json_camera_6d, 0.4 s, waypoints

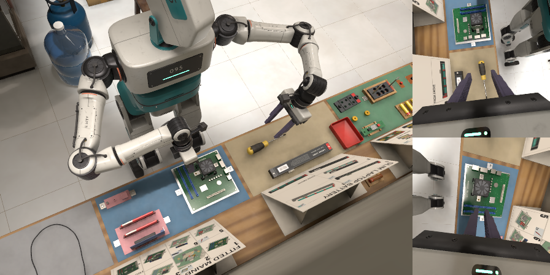R -63 111 1278, 9 54 84, 44 73 -52, 18. L 260 -37 1317, -39 53 76, -47 -82 33, 59. Base. Camera 1335, 9 -42 -90
{"right": {"position": [-0.063, 0.111, 1.278], "rotation": [0.892, -0.418, 0.170, 0.442, 0.734, -0.516], "gripper": 0.018}, "left": {"position": [0.260, -0.037, 1.317], "rotation": [-0.796, 0.225, -0.562, -0.466, -0.820, 0.332], "gripper": 0.059}, "base": [0.000, 0.000, 0.000]}

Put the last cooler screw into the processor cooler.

{"right": {"position": [-0.184, 0.152, 1.250], "rotation": [0.894, -0.390, 0.219, 0.441, 0.687, -0.577], "gripper": 0.018}, "left": {"position": [0.260, -0.037, 1.317], "rotation": [-0.797, 0.226, -0.560, -0.466, -0.820, 0.332], "gripper": 0.059}, "base": [0.000, 0.000, 0.000]}
